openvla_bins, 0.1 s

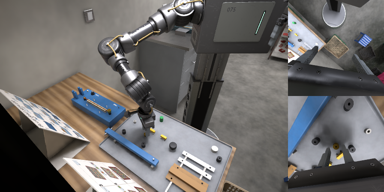R 10 178 839, 3 77 63, -34 -59 73, 35. L 541 -200 614, 2 77 64, 100 1 -5, 110. Camera 714, -2 -77 -64

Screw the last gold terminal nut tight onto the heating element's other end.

128 130 130 128 128 128 82 128 128 128 128 128 128 255
